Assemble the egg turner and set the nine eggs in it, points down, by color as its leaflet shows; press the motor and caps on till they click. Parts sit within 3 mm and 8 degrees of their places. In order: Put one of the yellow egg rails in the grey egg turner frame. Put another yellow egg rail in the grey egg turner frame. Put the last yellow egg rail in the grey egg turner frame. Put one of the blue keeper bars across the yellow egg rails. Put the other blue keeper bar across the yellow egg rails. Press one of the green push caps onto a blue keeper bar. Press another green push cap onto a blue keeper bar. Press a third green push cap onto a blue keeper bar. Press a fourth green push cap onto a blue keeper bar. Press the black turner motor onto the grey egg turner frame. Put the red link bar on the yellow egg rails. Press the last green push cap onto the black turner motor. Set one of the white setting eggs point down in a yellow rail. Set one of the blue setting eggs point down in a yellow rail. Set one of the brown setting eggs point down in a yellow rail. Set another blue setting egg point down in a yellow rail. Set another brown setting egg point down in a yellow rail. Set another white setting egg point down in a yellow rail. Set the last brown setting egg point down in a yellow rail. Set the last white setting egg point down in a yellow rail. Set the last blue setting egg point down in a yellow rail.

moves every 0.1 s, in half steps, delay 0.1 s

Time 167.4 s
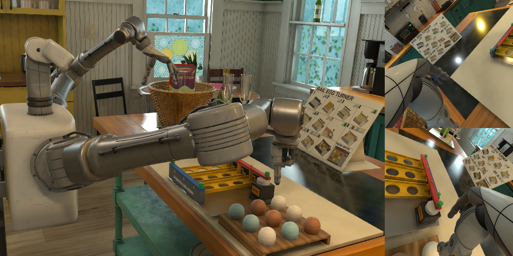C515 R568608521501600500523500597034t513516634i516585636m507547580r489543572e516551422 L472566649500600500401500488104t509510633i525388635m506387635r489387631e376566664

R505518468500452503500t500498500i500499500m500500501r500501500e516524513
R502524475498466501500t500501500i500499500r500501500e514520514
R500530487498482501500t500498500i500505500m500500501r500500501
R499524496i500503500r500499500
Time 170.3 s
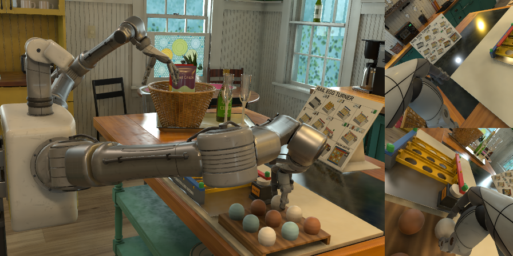C515 R569623514500600500487500599022t514524634i517577635m507547576r489543567e520560422 L472566649500600500401500488104t509510633i525388635m506387635r489387631e376566664

R495414504t501514497i501486497m500500497r500501497e496468511
R485406520t501514497m500500497r500501497e497464518
R475416542t501514497m500500497r500501497
R459448567t501513497m500500497
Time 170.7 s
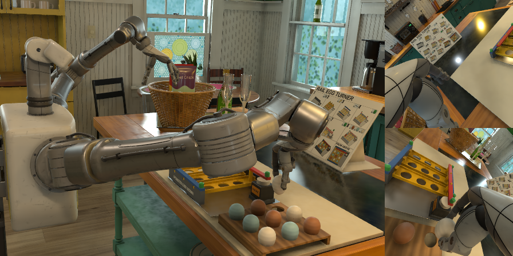C515 R568606515500600500487500599022t514524634i517577635m507547572r489544563e519554423 L472566649500600500401500488104t509510633i525388635m506387635r489387631e376566663

R447480587t501513497m500501497r500501498
R443498594t501513497e518488553
R443500594t501514497m500501499r500502499e517486558
R441502595t501514497m500501499e516486564
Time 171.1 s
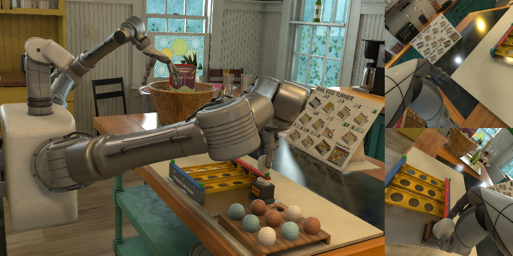C515 R558600533500600500487500599022t514524634i516576635m507548568r489545561e521549432 L472566649500600500401500488104t509510633i525388635m506387635r489387631e376566664

R441502595t501514497e515484568
R443504594t501514497e513484575
R443504594t501514497e510488575
R443502594t501514497e506488580
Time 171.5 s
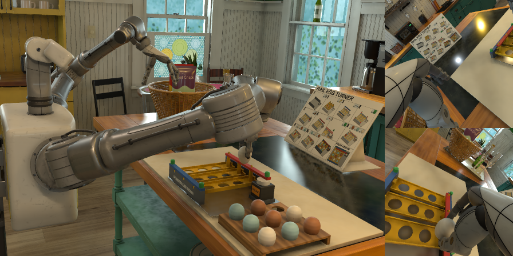C515 R546601554500600499487501599023t514524634i516576635m507549567r489546560e524545447 L472566649500600500401500488104t509510633i525388635m506387635r489387631e376566664

R441504592t501514497e503488583
R446510589t501514497e502494581
R451524579t501514497e501500577
R465542555t501514497
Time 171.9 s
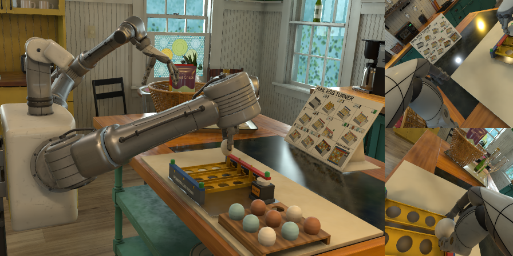C515 R534602575500600499486501599023t514524634i516576635m507549567r489546560e525542464 L472566649500600500401500488104t509510633i525388635m506387635r489387631e376566664

R479556531t501514497
R492554509t501514497
R498540501t501514497
R499522498t501514497
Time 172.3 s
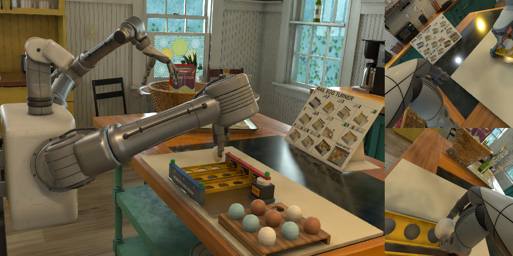C515 R529613583500600499487501599023t514524634i516576635m507549567r489547560e526545473 L472566649500600500401500488104t509510633i525388635m506387635r489387631e377566664

R497506497t501514497
Rt501514497
Rt501514497
Rt501514497
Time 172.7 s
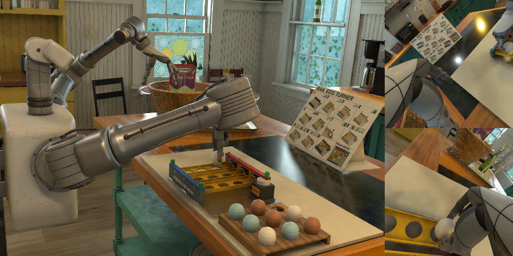C515 R529616583500600500487500599023t514524634i516576635m507549567r489547560e526547473 L472566649500600500401500488104t509510633i525388635m506387635r489387631e376566663

Rt501514497
R499504498t501514497
R497516497t501514497
R497526497t501514497e503508510
R497526497t501514497
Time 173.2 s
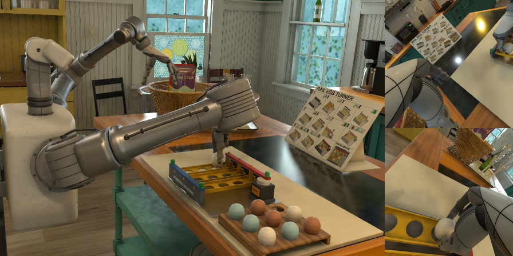C515 R529618583500600500487500599023t514524634i516576635m507549567r489547560e527547473 L472566649500600500401500488104t509510633i525388635m506387635r489387631e376566664

R497518497t500507499i501493499
Rt500499500i500499500
Ri500501500
hold
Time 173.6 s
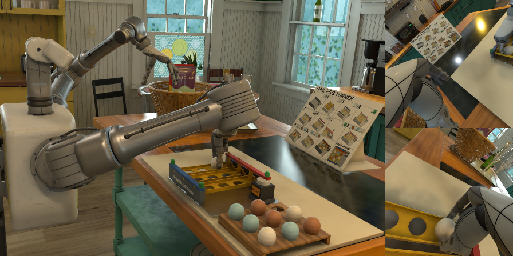C515 R529622583500600500487500599024t514522634i516577636m507549567r489547560e527548474 L472566649500600500401500488104t509510633i525388635m506387635r489387631e376566664

Rt500499500i500501500
Ri500501500
Rt499495500i500505500m500500501
Ri500505500m500499506r500498505
Rt500497500r500497507
Rm500500506r500497507
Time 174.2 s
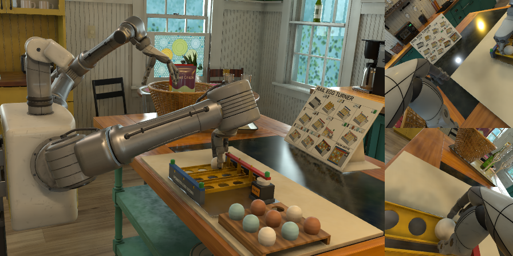C515 R529622583500600500487500599032t513518634i516583636m507548571r489545563e527548474 L472566649500600500401500488104t509510633i525388635m506387635r489387631e376566664

Rm500500506r500499506
Rm500500506
Rm500499504
Rm500499502r500500501
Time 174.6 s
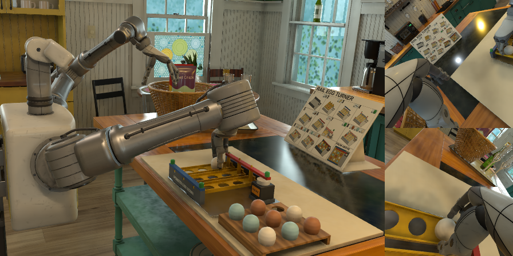C515 R529622583500600500487500599032t513517634i516584636m507548579r489543570e527548474 L472566649500600500401500488104t509510633i525388635m506387635r489387631e376566664

hold
R499490498
R499474498
R501456486i500501500
R502438465500502500500
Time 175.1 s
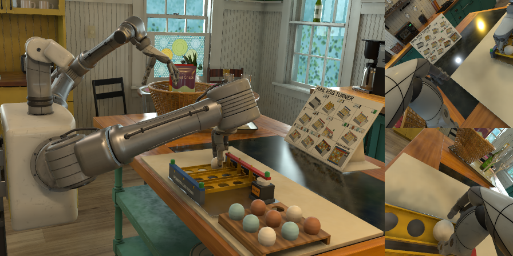C515 R529618583500600500487500599032t513517634i516584636m507547580r489543571e527547473 L472566649500600500401500488104t509510633i525388635m506387635r489387631e376566664

R505444437500504500500e490474441
R509468410500506500500e491482420
R512490395500506500500e489494405
R512500389498506501500e487500402
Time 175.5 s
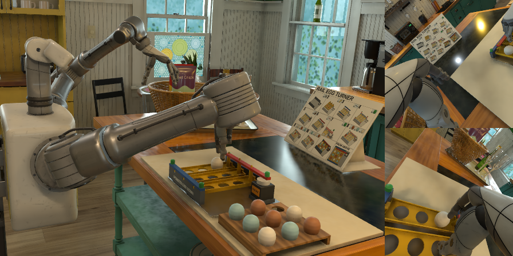C515 R530609568500600500490500600032t513517634i516584636m507547580r489543571e524542460 L472566649500600500401500488104t509510633i525388635m506387635r489387631e376566663

R512502389498506501500e484506402
R512502389498506501500e478508401
R512502389498508501500e471510405
R512500389498508501500e467514406
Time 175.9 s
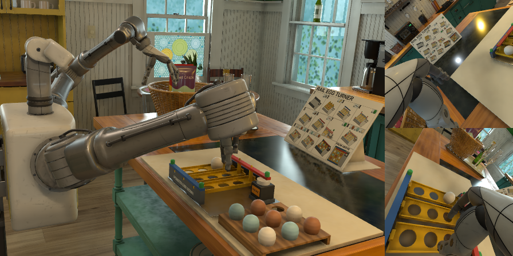C515 R533610545500600501495499600032t513517634i516584636m507547580r489543571e520543437 L472566649500600499401500488104t509510633i525388635m506387635r489387631e376566664

R512500389498506501500e461514408
R512502389498506501500
R512502389497506500500
R512502389497508500500
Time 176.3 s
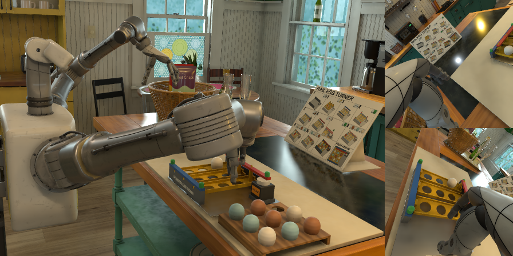C515 R535610522500600501500499600032t513517634i516584636m507547580r489543571e511546416 L472566649500600500401500488104t509510633i525388635m506387635r489387631e376566664

R510504396498506501500
R508508406498506501500
R507516430
R504526463
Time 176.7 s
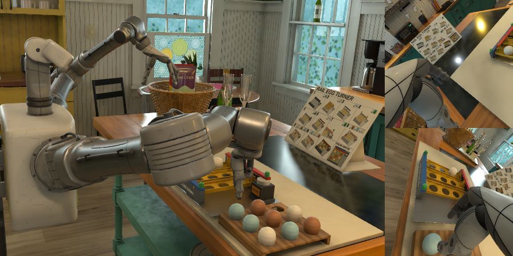C515 R538611500500600501505499600032t513517634i516584636m507547580r489543571e498550399 L472566649500600500401500488104t509510633i525388635m506387635r489387631e376566664

R501524489
R500512497
R499502498
hold
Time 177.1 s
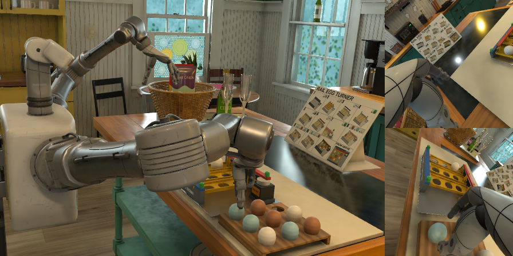C515 R538616498500600500505500600032t513517634i516584636m507547580r489543571e496552397 L472566649500600500401500488104t509510633i525388635m506387635r489387631e377566664

hold
R497516500500502500500
R496534501
R496540501
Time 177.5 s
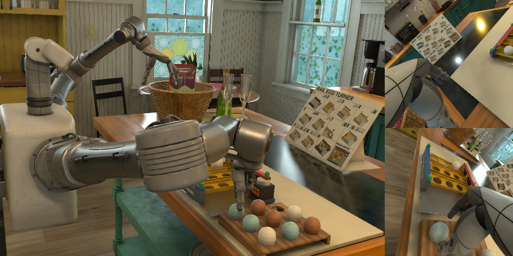C515 R538618498500600500506500600032t513517634i516584636m507547580r489543571e497552397 L472566649500600500401500488104t509510633i525388635m506387635r489387631e377566664

R496534498
R496520498e504498505
hold
hold
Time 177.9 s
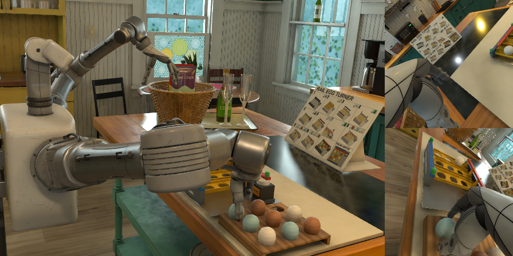C515 R537624498500600500506500600032t513517634i516584636m507547580r489543571e498554397 L472566649500600500401500488104t509510633i525388635m506387635r489387631e377566664

Rt500501500i500498500
Rt501504500i500495500
Ri500495500
Rt501504500i500495500
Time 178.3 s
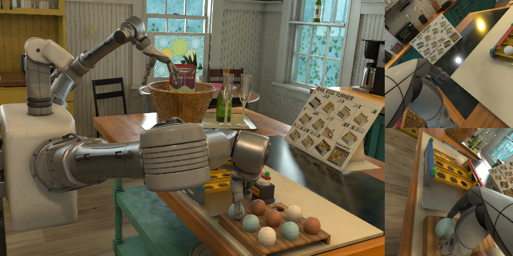C515 R537624498500600500506500600028t513519634i516581636m507547580r489543571e498553398 L472566649500600500401500488104t509510633i525388635m506387635r489387631e377566664

Rt501503500i500495500
Rt501503500i500495500
Rt501503500i500499500
Ri500495499
Rt500508499i501490498m500500498r500501498
Rt501513497i502484496m500500496r500500497
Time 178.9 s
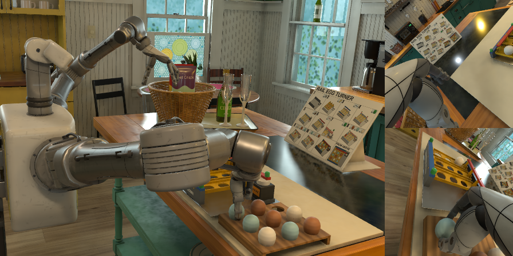C515 R537624498500600500506500600024t514522634i516578636m507547580r489543571e498553398 L472566649500600500401500488104t509510633i525388635m506387635r489387631e377566664

R499496498t501514497r500500497
R499482498t501515497i502484497m500500497r500500497
R498464501t501515497m500500497r500500497
R495440509t501515497m500500497r500500497
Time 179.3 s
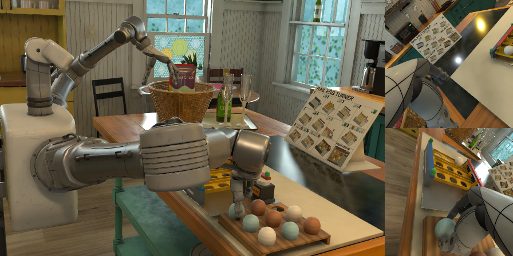C515 R538623498500600500506500600022t514523634i517576635m507547576r489544567e497553397 L472566649500600500401500488104t509510633i525388635m506387635r489387631e377566664

R492428525t501515497m500500497r500501497
R483448558t501515497m500500497r500501497
R474474588t501515497m500500497r500501497
R470490605t501515497m500500497e555470576
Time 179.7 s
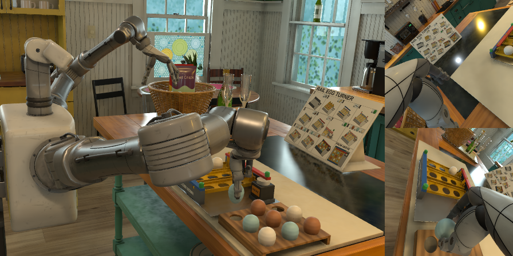C515 R536611504500600500506500600022t514523634i517576636m507547572r489544563e499550401 L472566649500600500401500488104t509510633i525388635m506387635r489387631e377566664

R468494606t501515497m500501498r500501498
R468494606t501515497m500501498
R467494605t501515497m500502499r500502499
R468494606t501515497e542480595
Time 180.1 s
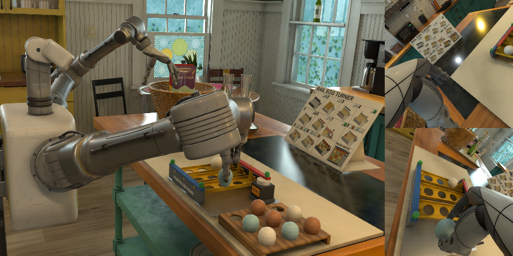C515 R530609527500600499506501600022t514523634i517576636m507548569r489546561e511544418 L472566649500600500401500488104t509510633i525388635m506387635r489387631e377566664

R470494605t501515497e536480600
R470494605t501515497e531484601
R469494604t501515497e525486603
R470494605t501515497e521490607
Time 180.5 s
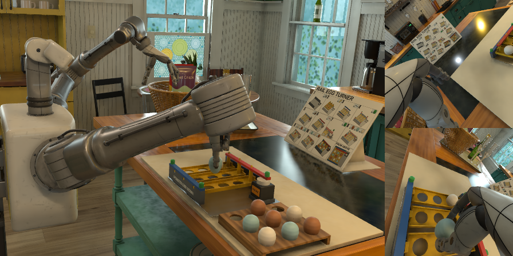C515 R524608551500600499506501600023t514523634i517576636m507549568r489547560e519540439 L472566649500600500401500488104t509510633i525388635m506387635r489387631e377566664

R472498601t501515497e515494604
R475514586t501515497e512504591
R481530565t501515497e511516574
R491536536t501515497
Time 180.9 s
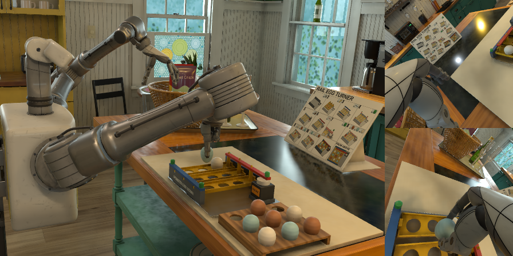C515 R518609572500600499506501600023t514523634i517576636m507549568r489547560e522538461 L472566649500600500401500488104t509510633i525388635m506387635r489387631e376566664

R496534511t501515497
R500520497t501515497
R499506496t501515497
Rt501515497
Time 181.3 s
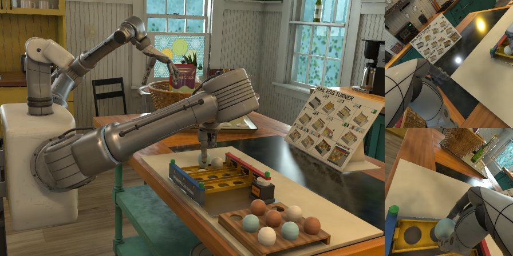C515 R517616577500600499506501600023t514523634i517576636m507549568r489547560e524542467 L472566649500600500401500488104t509510633i525388635m506387635r489387631e377566664

Rt501515497
R500502497t501515497
R499512498t501515497
R497524500t501515497
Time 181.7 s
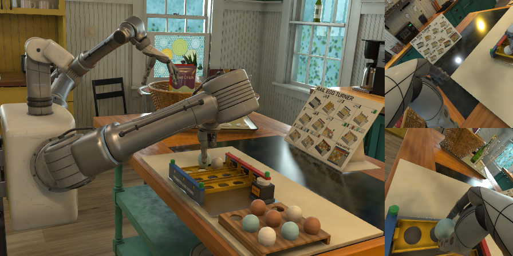C515 R517616577500600500506500600023t514523634i517576636m507549568r489547560e524542467 L472566649500600500401500488104t509510633i525388635m506387635r489387631e376566664

R496526498t501515497
R496524498t501511498i501489497
Rt500504499i500496499
Rt500499500i500501500
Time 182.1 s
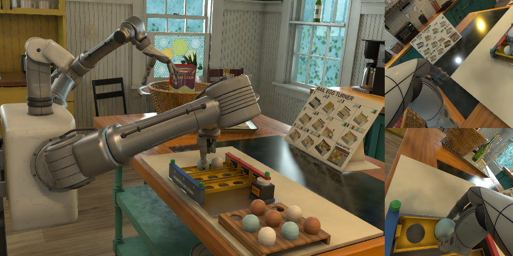C515 R516621578500600500506500600023t514523634i517576636m507549568r489547560e526545468 L472566649500600500401500488104t509510633i525388635m506387635r489387631e376566664

hold
R500500497i500501500
Rt500499500i500501500
Rt499497500i500503500
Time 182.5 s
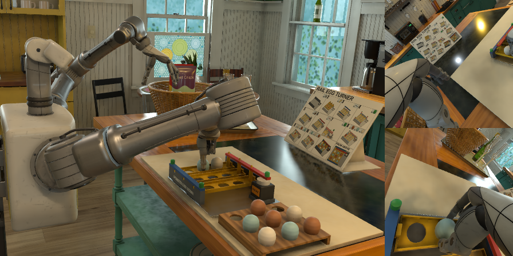C515 R516622578500600500506500600026t514521634i516578636m507549568r489547560e526546468 L472566649500600500401500488104t509510633i525388635m506387635r489387631e376566664

Rt499493500i500508500m500499503r500499503
Rt499495500m500498507r500497506
R497498497t500498500i500504500m500498508r500497507
Rt500502500i500500499m499499508r500498507
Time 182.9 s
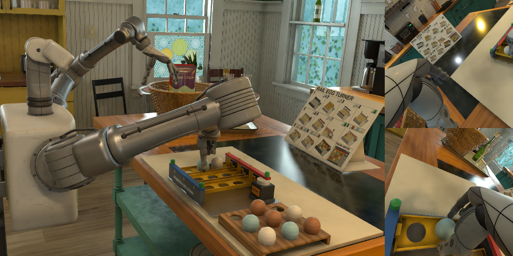C515 R517622578500600500506500600034t513515634i516585636m507547573r489545565e526546468 L472566649500600500401500488104t509510633i525388635m506387635r489387631e376566664

Ri500499500
Rr500500503
Rm500501501
hold
R500496497m500500501
R500484497
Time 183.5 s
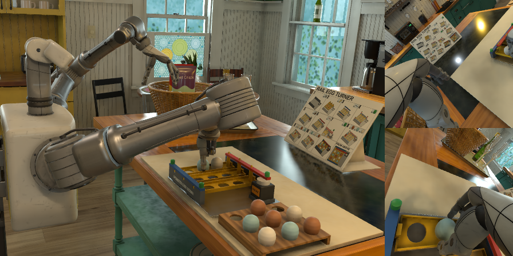C515 R516622578500600500506500600032t513517634i516584636m506547579r489544571e526546468 L472566649500600500401500488104t509510633i525388635m506387635r489387631e376566664

R501466494t500499500
R506448482e485466481
R515440464
R529456437
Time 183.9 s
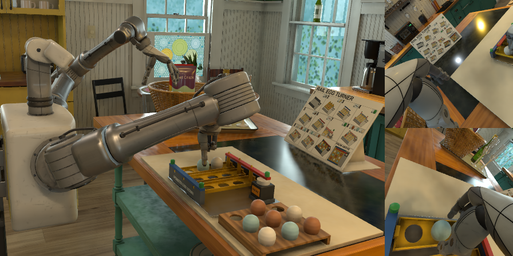C515 R517616576500600500506500600032t513517634i516584636m506547580r489544571e524542465 L472566649500600500401500488104t509510633i525388635m506387635r489387631e376566664

R542478416
R549494405e491508414
R549500405e488510416
R547500407e486516421
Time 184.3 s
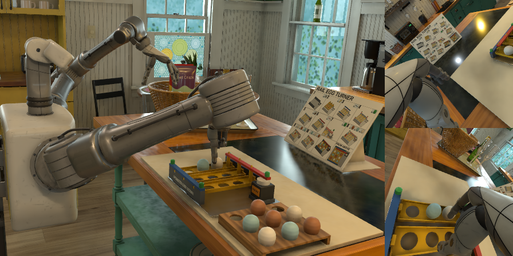C515 R525610560500600500506500600033t513517634i516584636m506547580r489544571e522540448 L472566649500600500401500488104t509510633i525388635m506387635r489387631e376566664

R546502405e484518420
R548502404e482520424
R549500405e478520430
R549500405e477520434
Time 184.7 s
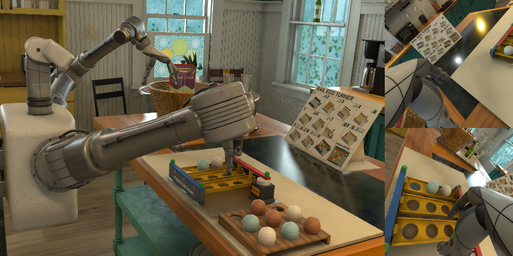C515 R536610540500600501506499600033t513517634i516584636m506547580r489544571e517544430 L472566649500600500401500488104t509510633i525388635m506387635r489387631e376566664

R549502405e476520439
R547502407e476520445
R547502407e475518451
R542506416e478516461
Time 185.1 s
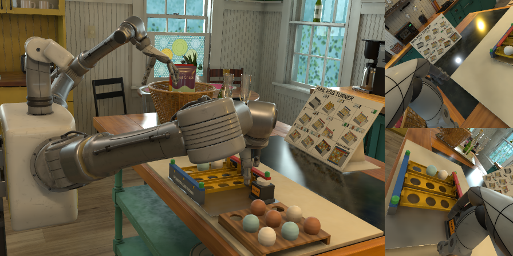C515 R546610520500600501506499600033t513517634i516584636m506547580r489544571e511548415 L472566649500600500401500488104t509510633i525388635m506387635r489387631e376566664

R534514431e486514473
R521522459
R509524482
R500516497
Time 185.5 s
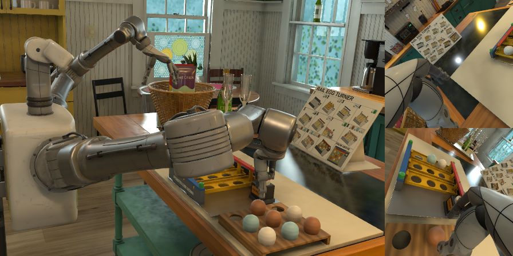C515 R553613506500600501506499600033t513517634i516584636m506547580r489544571e507551408 L472566649500600500401500488104t509510633i525388635m506387635r489387631e376566664

hold
hold
hold
R496516498
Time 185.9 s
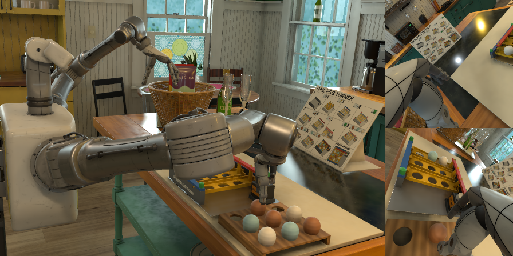C515 R554615506500600500506500600033t513517634i516584636m506547580r489544571e507552408 L472566649500600500401500488104t509510633i525388635m506387635r489387631e376566664

R494534499
R497540500
R497536500
R497520500
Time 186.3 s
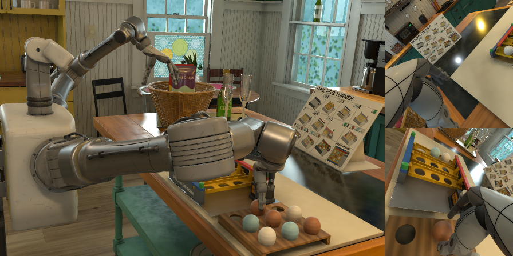C515 R553621506500600500506500600033t513517634i516584636m506547580r489544571e508553408 L472566649500600500401500488104t509510633i525388635m506387635r489387631e376566664

R497504500
hold
Rt500501500i500498500
R499498498500498500500t501505500i500494500
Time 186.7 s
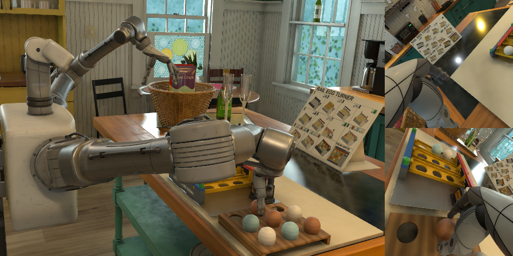C515 R553624506500600500506500600033t513517634i516584636m506547580r489544571e509554408 L472566649500600500401500488104t509510633i525388635m506387635r489387631e376566664

hold
Ri500494500
Rt501504500i500494500
Ri500494500
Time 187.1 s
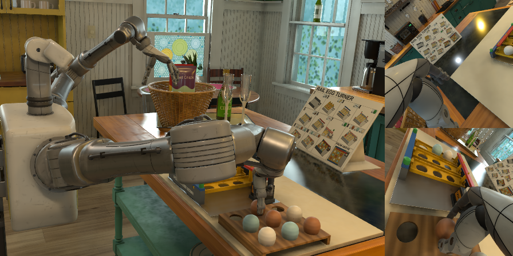C515 R553624506500600500505500600025t514521634i517578636m506547580r489544571e509554408 L472566649500600500401500488104t509510633i525388635m506387635r489387631e376566664

Rt500501500i500497499
Rt500506499i500492498m500500499r500500499
Rt500511498i501487497m500500497r500500497
Rt501515497i502485497m500500496
R497496497t501514497r500500497
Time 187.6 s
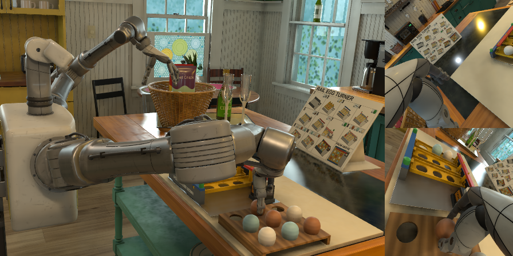C515 R553624506500600500505500600023t514522634i516576635m506547579r489544570e509554408 L472566649500600500401500488104t509510633i525388635m506387635r489387631e376566664

R497482497t501515497i502485496m500500497r500500497
R497464500t501514497m500500497r500500497
R494440508t501514497m500500497r500500497
R482428520t501515497m500500497r500501497e496474511
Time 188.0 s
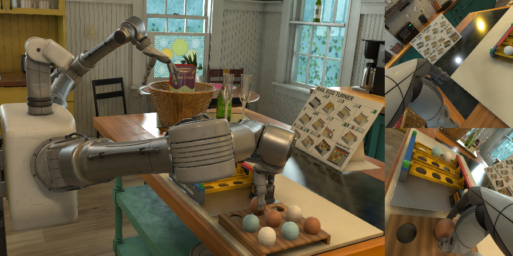C515 R553621506500600500505500600022t514523634i517575635m507547574r489544566e508553408 L472566649500600500401500488104t509510633i525388635m506387635r489387631e376566664

R461446547t501515497m500500497r500501497e506472523
R444474574t501515497m500500497r500501497e519478539
R436490586t501515497m500500497r500501498e527480548
R432494587t501515497m500501498e526480554
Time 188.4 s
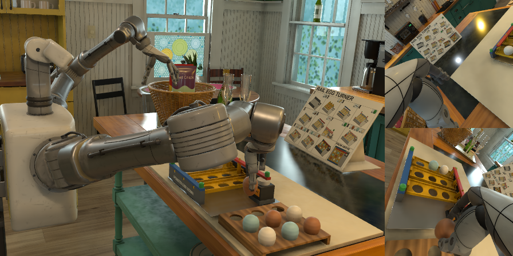C515 R546610516500600500505500600022t514522634i517575635m507547571r489545562e509548412 L472566649500600500401500488104t509510633i525388635m506387635r489387631e376566664

R431492586t501516497r500502499e527480558
R432492584t501516497i501486497m500502499e526480564
R432494584t501515497e526478572
R432496587t501515497e525480578
